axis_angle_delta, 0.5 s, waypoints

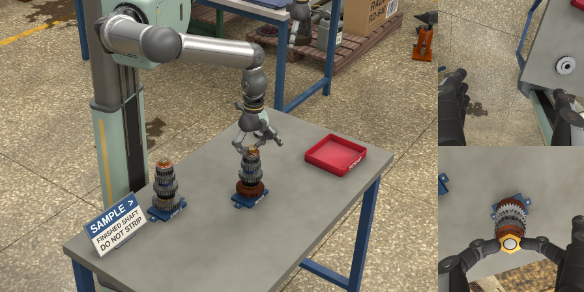R 527 -223 1002, -1 1 -100, 52 86 0, 23, tips 0 -22 128, 23 92 138, 0 19 129, -23 92 138. L 453 403 1105, 0 0 -100, 0 -100 0, 126, tips 0 76 145, 23 -74 147, 0 -74 147, -23 -74 147. Base. Camera 1087 -1655 2048, -35 75 -56, 91 43 0

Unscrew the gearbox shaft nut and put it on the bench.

right position: 0.0 0.0 0.1; rotation: 0.01 -0.01 1.00 60.9; gripper: 0.8; thumb: 0.0 1.6 -0.7; index: 0.0 -0.7 0.5; middle: 0.0 -2.3 -1.3; ring: 0.0 -0.7 0.5
left position: 0.0 0.0 0.0; rotation: 0.93 0.37 -0.01 0.1
base: 0.0 0.0 0.0
